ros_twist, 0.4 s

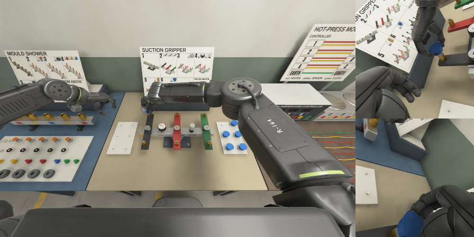R 564 160 157, 3 1 -100, 71 71 3, 24, tips 13 21 104, 21 57 105, 5 57 105, -8 36 47, -18 35 43. L 507 331 221, 0 0 -100, -77 64 0, 40, tips 13 -13 105, 20 -66 106, 5 -66 106, -8 -33 56, -18 -33 50. Base. Head 0 52. Camera 129 2 644, 61 0 -79, 0 -100 0

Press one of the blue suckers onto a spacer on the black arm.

right_twist: {linear: {x: 0.001, y: 0.000, z: 0.003}, angular: {x: 0.00, y: 0.00, z: 0.00}}
right_gripper: {position: 0.029}
right_thumb: {thumb_x: -0.003, thumb_y: -0.040, thumb_z: 0.006}
right_index: {index_x: 0.003, index_y: 0.024, index_z: 0.004}
right_middle: {middle_x: 0.000, middle_y: 0.024, middle_z: 0.004}
right_ring: {ring_x: 0.000, ring_y: 0.000, ring_z: 0.000}
right_little: {little_x: 0.000, little_y: 0.000, little_z: 0.000}
left_twist: {linear: {x: 0.000, y: 0.000, z: 0.000}, angular: {x: 0.00, y: 0.00, z: 0.00}}
left_gripper: {position: 0.040}
left_thumb: {thumb_x: 0.000, thumb_y: 0.000, thumb_z: 0.000}
left_index: {index_x: 0.000, index_y: 0.000, index_z: 0.000}
left_middle: {middle_x: 0.000, middle_y: 0.000, middle_z: 0.000}
left_ring: {ring_x: 0.000, ring_y: 0.000, ring_z: 0.000}
left_little: {little_x: 0.000, little_y: 0.000, little_z: 0.000}
cmd_vel: {linear: {x: 0.000, y: 0.000}, angular: {z: 0.000}}
head: {pan: 0.00, tilt: 0.00}
